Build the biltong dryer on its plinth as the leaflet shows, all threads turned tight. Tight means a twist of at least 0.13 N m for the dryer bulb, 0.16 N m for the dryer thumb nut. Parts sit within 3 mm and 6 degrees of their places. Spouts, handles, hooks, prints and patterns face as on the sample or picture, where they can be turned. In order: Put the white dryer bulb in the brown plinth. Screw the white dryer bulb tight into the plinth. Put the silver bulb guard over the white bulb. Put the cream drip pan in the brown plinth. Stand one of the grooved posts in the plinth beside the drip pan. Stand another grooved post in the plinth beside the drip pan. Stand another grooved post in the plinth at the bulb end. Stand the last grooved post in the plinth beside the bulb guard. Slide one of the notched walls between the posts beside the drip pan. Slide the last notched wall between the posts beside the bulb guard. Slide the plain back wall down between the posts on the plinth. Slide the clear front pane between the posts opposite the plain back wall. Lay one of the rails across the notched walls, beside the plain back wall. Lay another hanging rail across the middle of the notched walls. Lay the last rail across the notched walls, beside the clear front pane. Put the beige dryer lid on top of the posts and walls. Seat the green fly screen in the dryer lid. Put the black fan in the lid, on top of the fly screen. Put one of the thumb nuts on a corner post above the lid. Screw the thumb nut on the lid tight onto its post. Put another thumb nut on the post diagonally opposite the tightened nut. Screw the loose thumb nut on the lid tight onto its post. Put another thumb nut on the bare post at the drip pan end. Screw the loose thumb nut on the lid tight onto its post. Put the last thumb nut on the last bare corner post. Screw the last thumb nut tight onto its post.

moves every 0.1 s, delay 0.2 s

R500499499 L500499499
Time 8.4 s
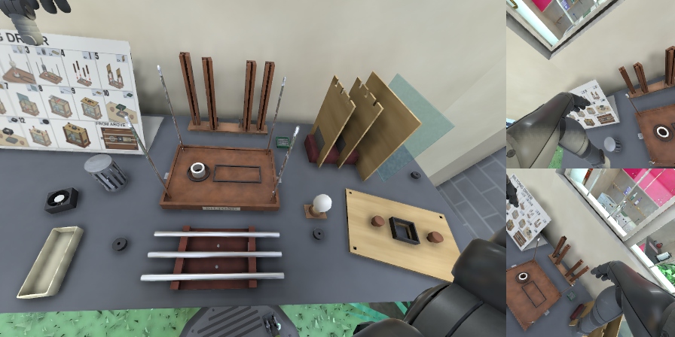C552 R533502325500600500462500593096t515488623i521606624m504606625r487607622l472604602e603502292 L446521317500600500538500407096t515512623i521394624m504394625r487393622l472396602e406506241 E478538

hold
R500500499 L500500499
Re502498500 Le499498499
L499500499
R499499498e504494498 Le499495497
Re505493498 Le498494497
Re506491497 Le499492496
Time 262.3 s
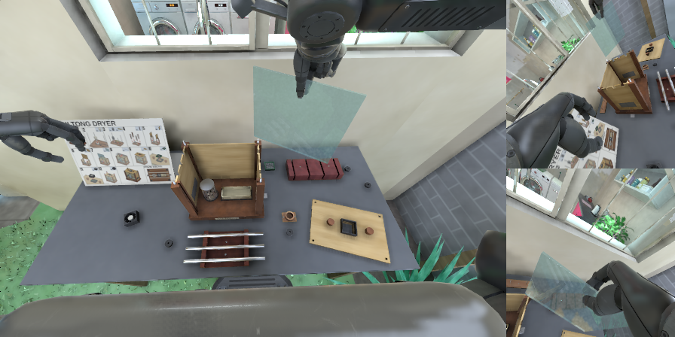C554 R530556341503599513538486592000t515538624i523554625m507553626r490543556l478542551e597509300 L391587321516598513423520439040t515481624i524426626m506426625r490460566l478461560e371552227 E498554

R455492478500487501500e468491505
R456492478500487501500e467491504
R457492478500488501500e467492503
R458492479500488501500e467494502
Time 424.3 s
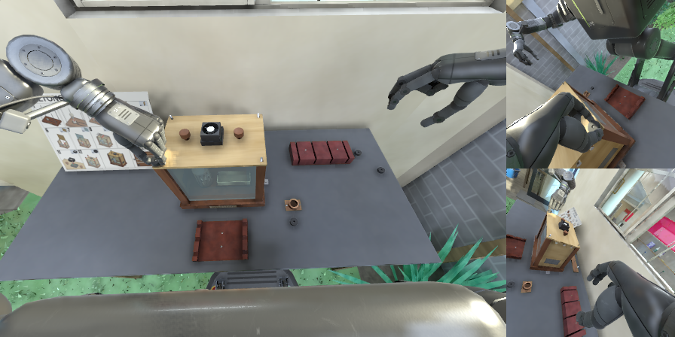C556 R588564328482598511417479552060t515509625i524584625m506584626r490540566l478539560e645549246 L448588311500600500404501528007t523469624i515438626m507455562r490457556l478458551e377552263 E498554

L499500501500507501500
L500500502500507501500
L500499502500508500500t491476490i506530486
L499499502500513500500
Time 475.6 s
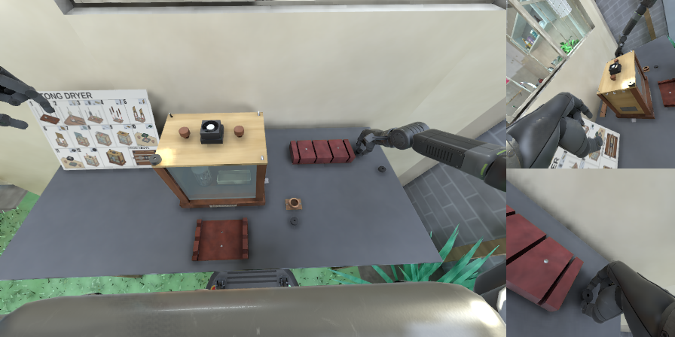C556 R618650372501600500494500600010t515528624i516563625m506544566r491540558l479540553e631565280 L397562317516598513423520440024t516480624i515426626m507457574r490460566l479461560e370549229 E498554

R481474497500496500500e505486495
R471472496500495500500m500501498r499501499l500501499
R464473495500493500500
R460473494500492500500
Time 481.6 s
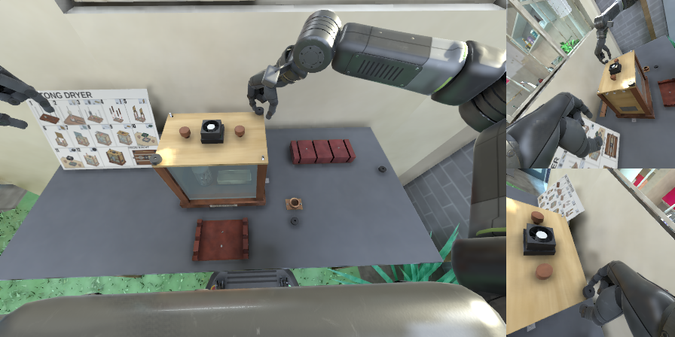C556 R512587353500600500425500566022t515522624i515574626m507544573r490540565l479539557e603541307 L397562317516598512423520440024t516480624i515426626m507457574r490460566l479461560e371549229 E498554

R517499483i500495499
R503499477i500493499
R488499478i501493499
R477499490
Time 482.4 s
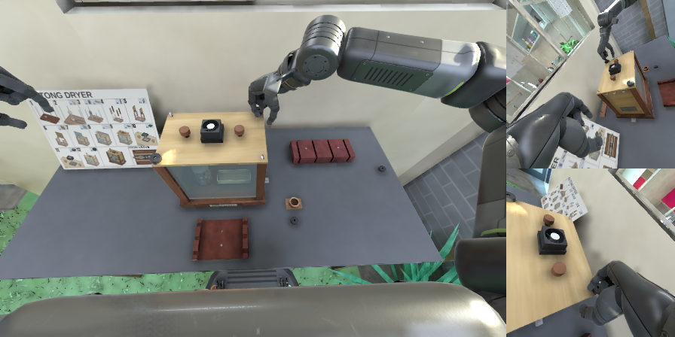C556 R511586348500600501425500566017t515522624i516564624m507543574r490540566l479539559e605540307 L397562317516598513423520440024t516480624i515426626m507457574r490460566l479461560e371549229 E498554

R525500512i498506501e511499493
R524500497
R517500484i500496500
R501499477i500495500
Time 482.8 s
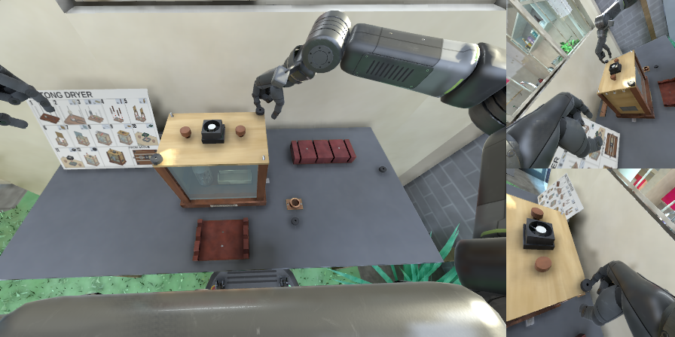C557 R517587354500600500425500566024t515522624i515578626m507543574r490540566l479539559e606541305 L398562317516598512423520440024t516480624i515426626m507457574r490460566l479461560e371549228 E498554

R486498478i501494500
R476499490i501497500
R476500506
R487501518i500504501
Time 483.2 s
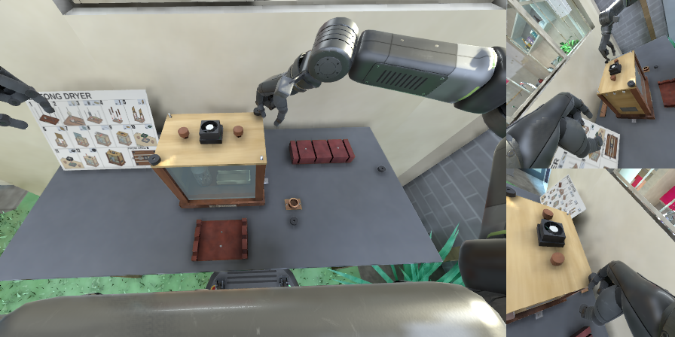C556 R515587346500600501426499567019t515522624i515569625m507543574r490540566l479539559e609541304 L397562317516598513423520440024t516480624i515426626m507457574r490460566l479461560e370549229 E498554

R501500522i499507501
R514500519i499507501
R524500512i498504500e509498494
R524500497
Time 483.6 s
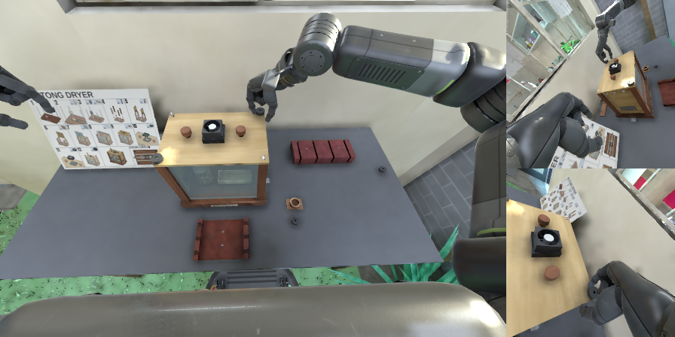C556 R512587352500600500425500566022t515522624i516574626m507543574r490540566l479539559e604541308 L397562317516598513423521440024t516480624i515426626m507457574r490460566l479461560e372549229 E498554

R517499484i499496499
R501499477i500494499
R486499479i501494499
R476499491i501497500
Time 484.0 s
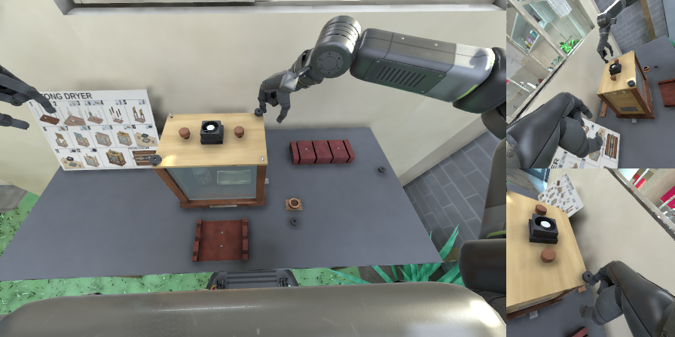C556 R519587350500600501426499567023t515522624i513577625m507543574r490540566l479539559e609541303 L397562317516598512423520440024t516480624i515426626m507457574r490460566l479461560e370549228 E498554

R477500507
R488500518i500504501
R499500522i499507501
R505500516i499508501
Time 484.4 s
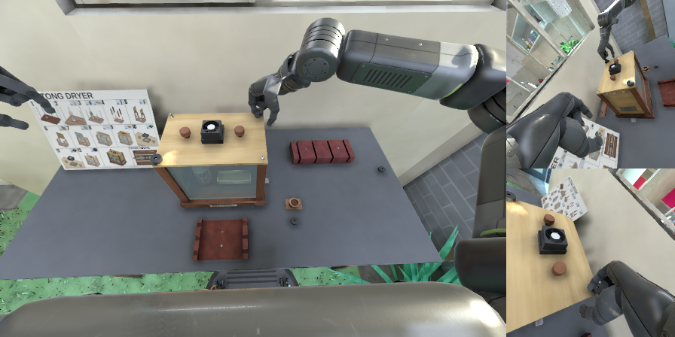C556 R511587348500600500425500566018t515522624i516566624m507543574r490540566l479539559e606541307 L397562317516598513423520440024t516480624i515426626m507457574r490460566l479461560e371549229 E498554

R507500509i498506501
hold
Ri499500500
Ri499498500
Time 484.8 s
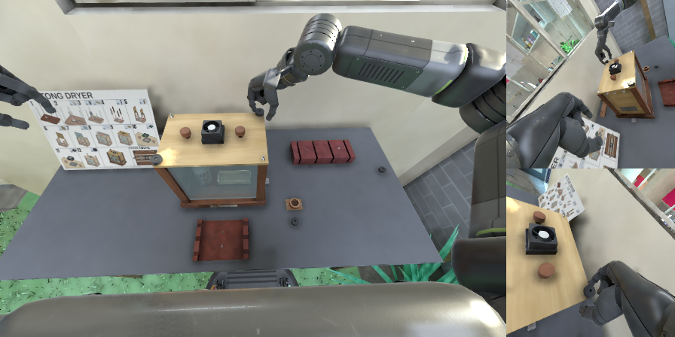C556 R512587353500600500425500566023t515522624i515576626m507543574r490540566l479539559e604541307 L397562317516598512423520440024t516480624i515426626m507457574r490460566l479461560e371549229 E498554

R502498500i500497500
R506498501i500496499
R508498501
R507499500i500495499
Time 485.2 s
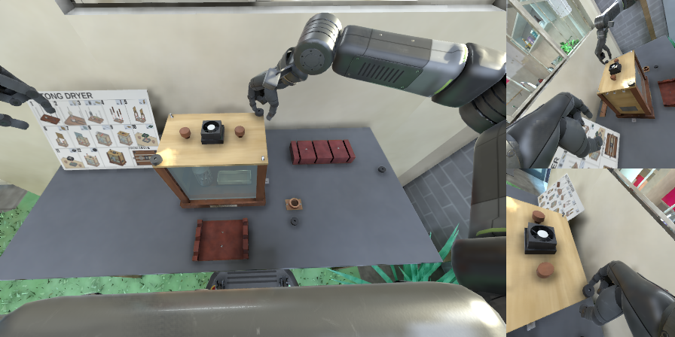C556 R512587353500600500425500566023t515522624i514576626m507543574r490540566l479539559e604541307 L397562317516598513423520440024t516480624i515426626m507457574r490460566l479461560e371549229 E498554

R506499499
R507499499i501494500
R507499499i501493499
R507499497i501492499
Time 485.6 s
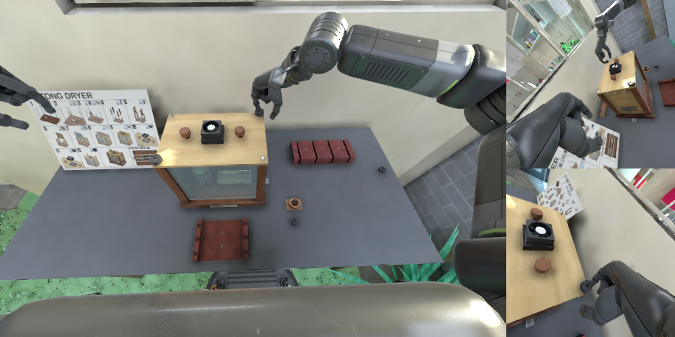C556 R515587354500600501425500566023t515522624i514576625m507543574r490540566l479539559e605542306 L397562317516598512423520440024t516480624i515426626m507457574r490460566l479461560e371549229 E498554

R506499496i501492499
R506499495
R505499494
R504499493i502495500e504497497
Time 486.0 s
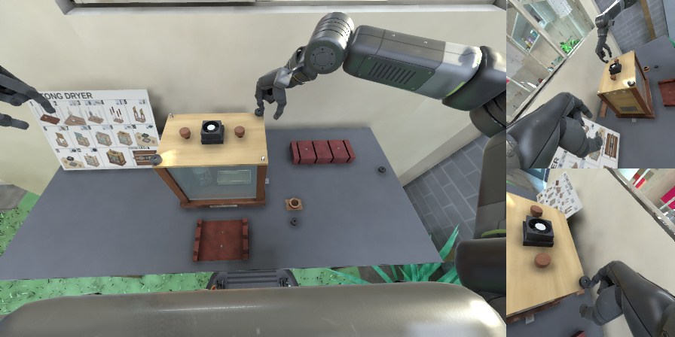C556 R517587354500600501425500567021t515522624i514572625m507543574r490540566l479539559e607542305 L397562317516598512423520440024t516480624i515426626m507457574r490460566l479461560e371549229 E498554

R503499493e502496498
R502499493i501497500
R502499492i501499500
R500499492i500501500
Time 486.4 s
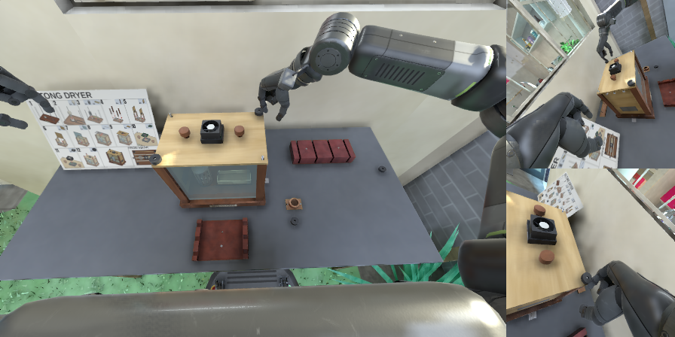C557 R519587352500600500426500567019t515522624i516568625m507543574r490540566l479539559e609541304 L397562317516598512423520440024t516480624i515426626m507457574r490460566l479461560e370549229 E498554

R499499493i500502500
R498499494i500503500
R498500494i500504500
R498500494i500505500
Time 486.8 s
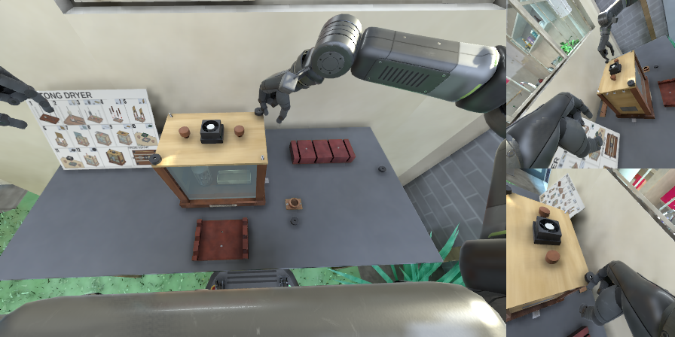C556 R519587349500600500425500567018t515522624i516568625m507543574r490540566l479539559e610541303 L397562317516598513423520440024t516480624i515426626m507457574r490460566l479461560e370549229 E498554

R497500495i500506501
R495499497
R495499497i500506501
R495500498
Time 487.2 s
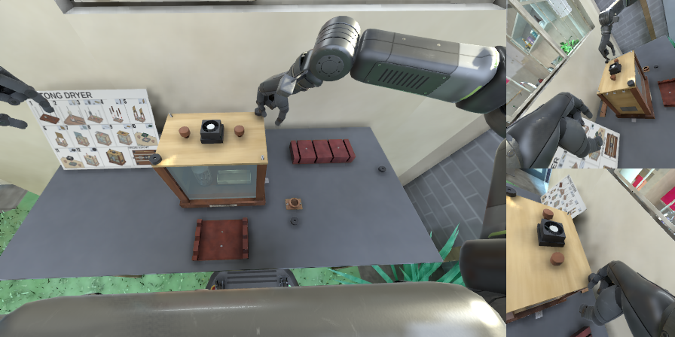C556 R517587347500600500425500567019t515522624i516569625m507543574r490540566l479539559e610540303 L397562317516598513423520440024t516480624i515426626m507457574r490460566l479461560e370549229 E498554

R495500499i499506501
R495500501i499507501
R495500502
R495500503
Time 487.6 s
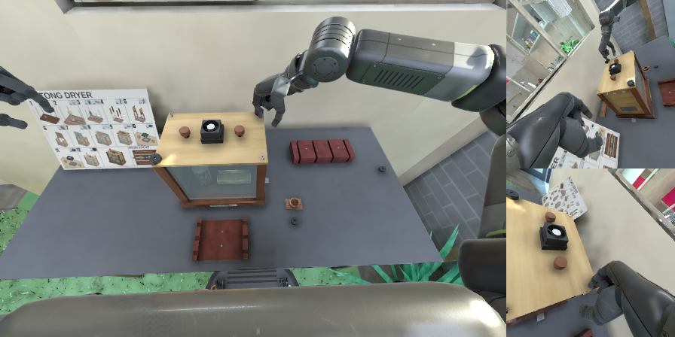C556 R515586346500600500425500566020t515522624i516570625m507543574r490540566l479539559e608540304 L397562317516598513423520440024t516480624i515426626m507457574r490460566l479461560e371549229 E498554

R495500504i499507500
R496499505
R498499506
R498499506
